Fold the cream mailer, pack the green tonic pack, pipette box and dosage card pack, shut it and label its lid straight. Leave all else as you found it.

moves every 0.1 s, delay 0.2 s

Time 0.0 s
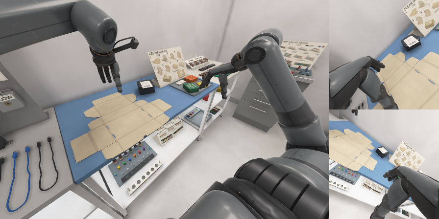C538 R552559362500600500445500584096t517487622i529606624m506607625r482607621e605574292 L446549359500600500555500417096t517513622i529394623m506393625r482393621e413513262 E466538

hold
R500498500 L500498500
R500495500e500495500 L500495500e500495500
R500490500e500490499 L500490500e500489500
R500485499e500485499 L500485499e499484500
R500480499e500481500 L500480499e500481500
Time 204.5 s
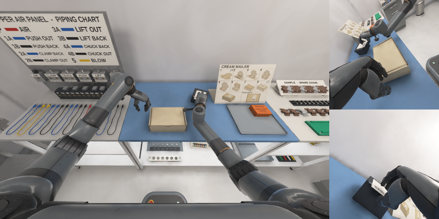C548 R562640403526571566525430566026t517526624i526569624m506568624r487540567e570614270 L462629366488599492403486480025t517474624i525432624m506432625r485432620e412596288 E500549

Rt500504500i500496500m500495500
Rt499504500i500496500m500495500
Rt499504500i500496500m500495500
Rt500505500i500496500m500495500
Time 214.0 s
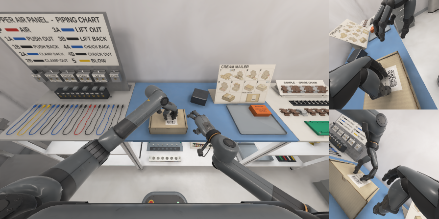C548 R541624338480582554471443577072t516502624i528591625m506591625r487540567e615586225 L505638353490599493406488469028t517474624i525431625m506428625r485432620e429606286 E500549

L490472493t500506499i500496499m500495500r500495500
L479472495t500511500i501490500m500493498r499490501
L468477494t500516500i501485500m500490498r499485500
L460479493t500517500i502483500m500487499r499483500
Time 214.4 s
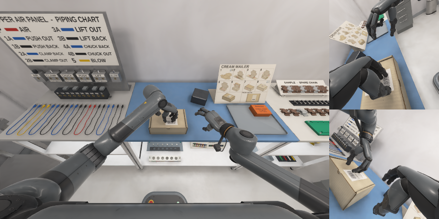C548 R548622339478584550467445577073t516502624i528591625m506591625r487540567e617581225 L503632348489599491406487470030t517475624i526431625m506426627r485430620e427605285 E500549

L458480493t500514500i501487500m500489500r499487500
L457479494m500493500e479499489
L458480494
L458480493
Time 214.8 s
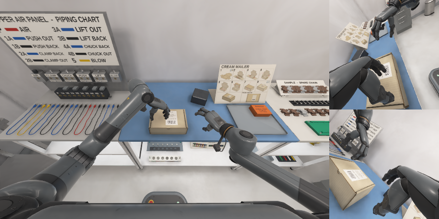C548 R548622339479584550467445577073t516502624i528591625m506591625r487540567e618582225 L485621345489599491406487470069t517496624i527410625m506410625r484410621e415605280 E500549

L459481493
L461482494
L471486496e481491494
L487494498
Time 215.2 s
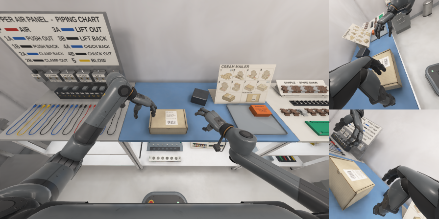C548 R548622339479584550467445577073t516502624i528591625m506591625r487540567e617581225 L469613342489599491406487470073t517498624i528409625m506409625r483409621e408603277 E500549

hold
hold
hold
hold
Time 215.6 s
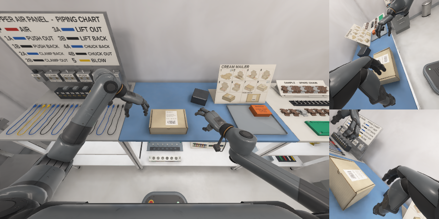C548 R548622339479584550467445577073t516502624i528591625m506591625r487540567e618582225 L461610341489599491406486470073t517498624i528409625m506409625r483409621e403601275 E500549

hold
R500500499
R500500499
hold
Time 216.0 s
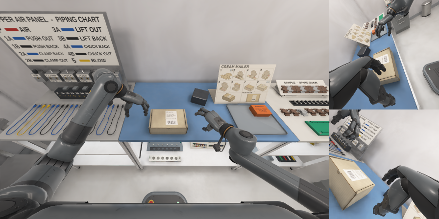C548 R548622339479584550467445577073t516502624i528591625m506591625r487540567e618582225 L461610341488599490406486470073t517498624i528409625m506409625r483409621e403601275 E500549

hold
hold
hold
hold
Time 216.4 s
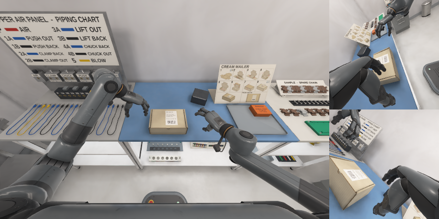C548 R548622339479584550467445577073t516502624i528591625m506591625r487540567e617581225 L461610341488599490406486470073t517498624i528409625m506409625r483409621e403601275 E500549

hold
hold
hold
hold
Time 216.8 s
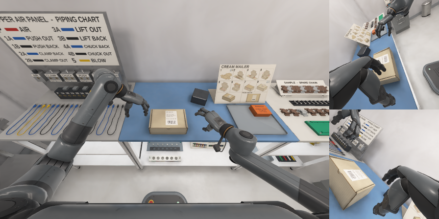C548 R548622339479584550467445577073t516502624i528591625m506591625r487540567e617582225 L461610341488599490406486470073t517498624i528409625m506409625r483409621e403601275 E500549

done
